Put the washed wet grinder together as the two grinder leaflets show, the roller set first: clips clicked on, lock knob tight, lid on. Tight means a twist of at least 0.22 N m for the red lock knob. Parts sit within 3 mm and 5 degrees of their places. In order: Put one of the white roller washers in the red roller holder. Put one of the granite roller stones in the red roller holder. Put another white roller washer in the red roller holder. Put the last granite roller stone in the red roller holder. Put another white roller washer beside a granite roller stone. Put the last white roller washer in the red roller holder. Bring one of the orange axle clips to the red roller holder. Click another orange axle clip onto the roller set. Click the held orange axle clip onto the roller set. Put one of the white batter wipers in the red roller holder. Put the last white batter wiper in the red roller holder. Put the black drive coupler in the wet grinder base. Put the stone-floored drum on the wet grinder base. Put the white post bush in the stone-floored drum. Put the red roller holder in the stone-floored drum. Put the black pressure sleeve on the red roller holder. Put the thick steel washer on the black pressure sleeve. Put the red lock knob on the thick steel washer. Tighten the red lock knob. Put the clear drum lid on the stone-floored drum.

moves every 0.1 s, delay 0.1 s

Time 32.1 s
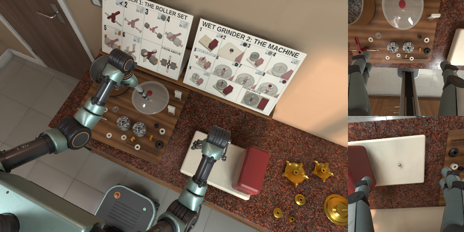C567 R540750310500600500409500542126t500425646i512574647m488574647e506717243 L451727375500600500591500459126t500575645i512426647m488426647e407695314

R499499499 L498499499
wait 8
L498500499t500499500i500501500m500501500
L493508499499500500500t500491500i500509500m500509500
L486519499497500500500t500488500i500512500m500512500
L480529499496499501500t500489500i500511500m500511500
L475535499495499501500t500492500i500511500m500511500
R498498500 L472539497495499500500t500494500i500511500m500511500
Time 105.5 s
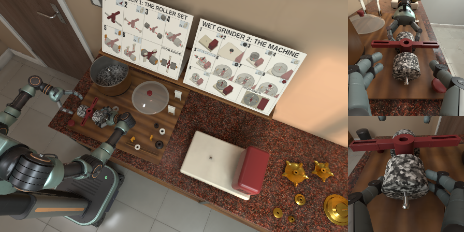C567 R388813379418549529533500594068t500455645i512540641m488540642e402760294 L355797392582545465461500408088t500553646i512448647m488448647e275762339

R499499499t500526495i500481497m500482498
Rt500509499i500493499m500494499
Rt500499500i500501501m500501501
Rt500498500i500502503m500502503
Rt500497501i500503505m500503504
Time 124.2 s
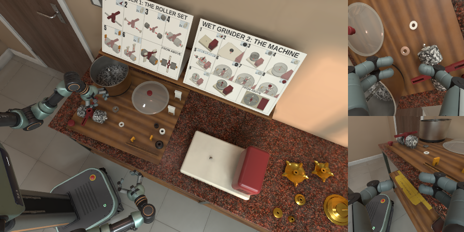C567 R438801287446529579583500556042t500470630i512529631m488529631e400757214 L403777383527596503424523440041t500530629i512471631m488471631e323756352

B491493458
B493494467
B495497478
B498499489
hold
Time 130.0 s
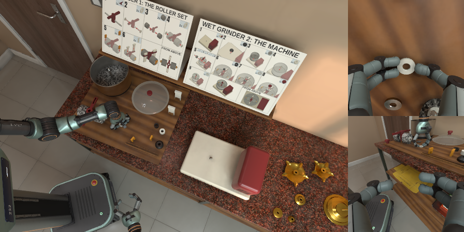C567 R438801264459529587590500543042t500470630i512529631m488529631e389757197 L419823370500600500422500438024t500523630i512483631m488481631e346755338

Lt500497498i500502498m500503498
Lt500495498i500503498m500504498
Lt500494498i500504498
Lm500505498
Li500505498
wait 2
L499488500
L497478499499501499500
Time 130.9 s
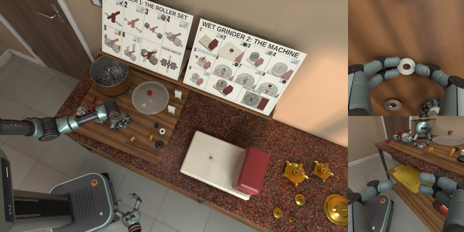C567 R438801264459529587590500543042t500470630i512529631m488529631e389757197 L419823370500600500422500438024t500523629i512483630m488481630e346755338

L491480494492504495500t500496498i500503499m500504499
L483486488485508491500
L478490485481511488500t500495498
L475491482478512487500i500503499
L474490480477511487500t500494497i500504498m500505498
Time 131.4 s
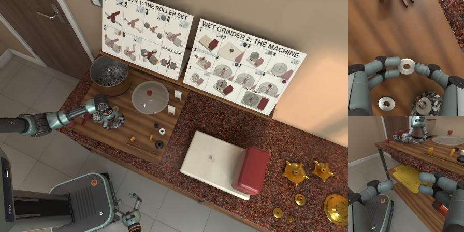C567 R438801264459529587590500543042t500470630i512529631m488529631e389757197 L412814364513596477414499449023t500523629i512484630m488481631e334757344

L473488481477510486500
L474483483476509486500
L474477486476508486500t500494498
L471472490475506485500
L469471494475504486500
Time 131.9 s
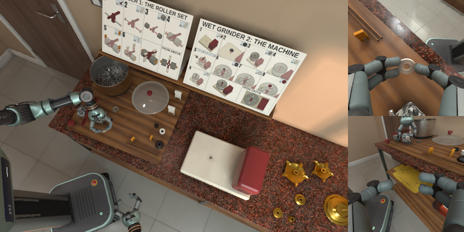C567 R438801264459529587590500543042t500470630i512529631m488529631e389757197 L398805354528572436407505464023t500523630i512484630m488481631e312753356

L462472499476502486500
L457475504477499486500
L453480510479496488500
L452487514482493490500
L452494520485488492500
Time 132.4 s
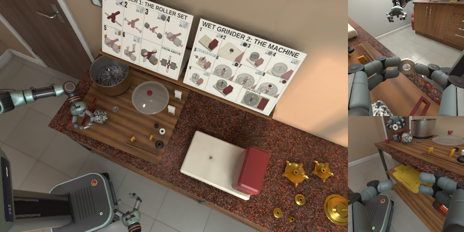C567 R438801264459529586590500543042t500470630i512529631m488529631e389757197 L377791355542532415409512459023t500523630i512484630m488481631e291741367

L453500526487485494500
L457506529490484497500
L461510532493483499500
L464514533495482500500
L466518534496480501500
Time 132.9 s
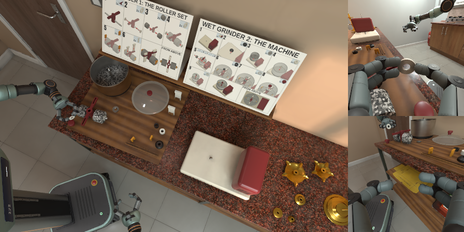C567 R438801264459529586590500543042t500470630i512529631m488529631e389757198 L354793371568512427426509433023t500523630i512484630m488481631e278730370

L472523533496479502500
L479526533497478503500
L488527529498479504500
L497524523499483504500
L501520518499487503500
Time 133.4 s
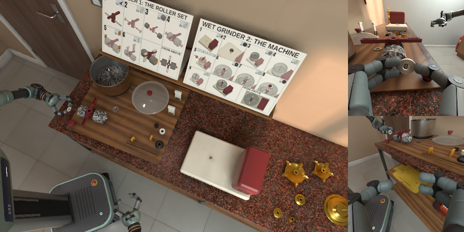C567 R438801264459529586590500543042t500470630i512529631m488529631e389757198 L343806389590513458458502409023t500523630i512484630m488481631e279736365

L502513512500491502500t500495497i500503499
L501507506500494502500t500496497i500502499m500504498
L500501501500498501500
Lt500496498
hold
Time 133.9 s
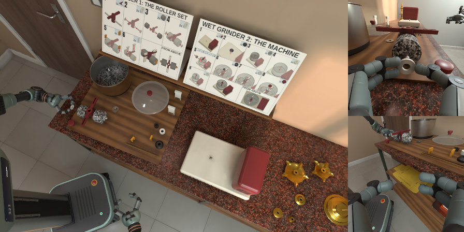C567 R438801264459529586590500543042t500470630i512529631m488529631e389757198 L343811394594515469469500405023t500523629i512484631m488481631e283740363

hold
hold
hold
L499499498
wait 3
L501499499
L503500498
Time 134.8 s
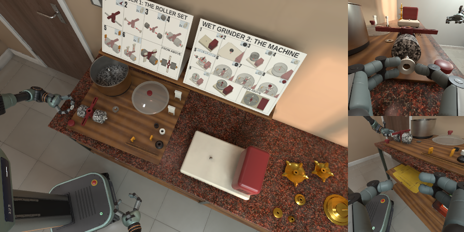C567 R438801264459529586590500543042t500470630i512529631m488529631e389757198 L343811394594516469468500405023t500523629i512484631m488481631e283740363

L504500498
L505500497
L505500497
L504501498
L504501498
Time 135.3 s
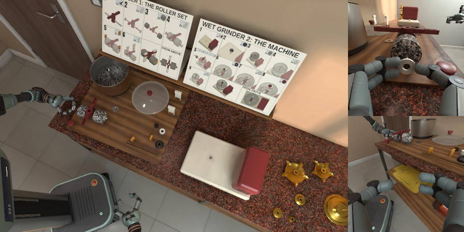C567 R438801264459529586590500543042t500470630i512529631m488529631e389757198 L346812393594516469468500405023t500523629i512484631m488481631e283741362

L505500497
L505500497501499500500
L504500497
L504500497
L504500498
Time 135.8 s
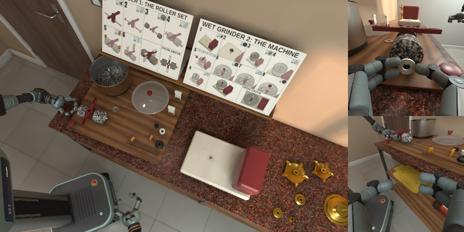C567 R438801264459529586590500543042t500470630i512529631m488529631e389757198 L349813392594516470469500405023t500523629i512484631m488481631e283741362

L505500498
L505499498
L505498497
L504499497
L504499498
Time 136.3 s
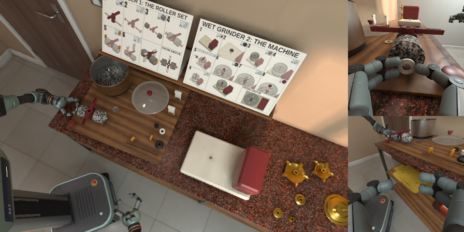C567 R438801264459529586590500543042t500470630i512529631m488529631e389757198 L352813391594516470469500405023t500523630i512484630m488481631e283742361

L505499498
L505499497
L504499497
L504499498
L504499498
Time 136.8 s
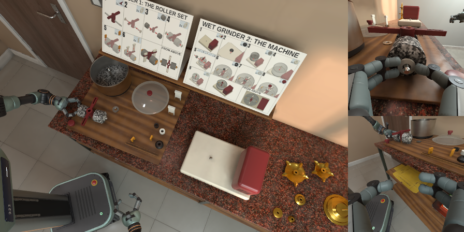C567 R438801264459529586590500543042t500470630i512529631m488529631e389757198 L354813390594516470469500405023t500523630i512484630m488481631e283742361

L505499497
L505499497
L499499499t500495498m500505498
hold
hold
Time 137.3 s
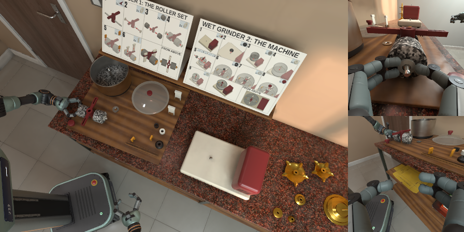C567 R438801264459529586590500543042t500470630i512529631m488529631e389757198 L356813390594516470469500405023t500523629i512484630m488481631e283742361

hold
hold
hold
Lt500496498m500504498
Lt500499499i500501500m500502499
Lt500501500i500499500m500499500
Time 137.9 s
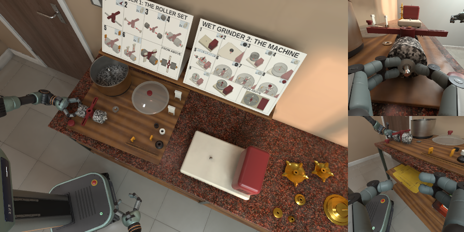C567 R438801264459529586590500543042t500470630i512529631m488529631e389757198 L356813390594516470469500405023t500523630i512484630m488481631e283742361

Lt500502500i500498500m500498500
Lt500504500i500496500m500496500
Lt500505500i500495500m500495500
Lt500507501i500489501m500491500
Lt500504501m500493500
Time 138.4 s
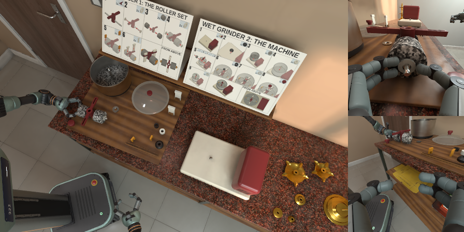C567 R438801264459529586590500543042t500470630i512529631m488529631e389757198 L356813390594516470469500405030t500526629i512480630m488478631e283742361

Lt500502500i500492501
Li500494500
hold
L495499501
L489499503
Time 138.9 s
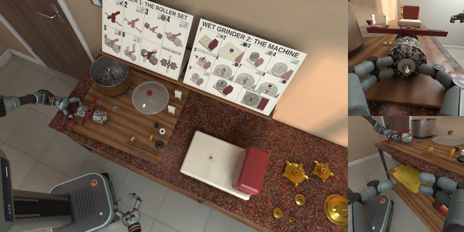C567 R438801264459529586590500543042t500470630i512529631m488529631e389757198 L355813390594516470469500405042t500530630i512471630m488471631e283742361

L487499503i500501501
L489499503
L493499501i500502500
hold
hold
